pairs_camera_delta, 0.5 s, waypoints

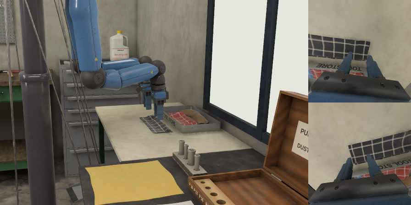R 21 61 1564, 3 96 28, -23 -27 93, 44. L -34 18 1746, 4 96 27, -23 -26 94, 44. Base. Camera 1289, 1 -97 -23

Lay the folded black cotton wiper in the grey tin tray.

R: position x=+2 y=-2 z=+3 rotation rx=-2.5 ry=-2.5 rz=-1.3 | L: position x=+3 y=-1 z=+0 rotation rx=-2.3 ry=-3.1 rz=-0.3 | base forward=+0 left=+0 turn_left=+0.0
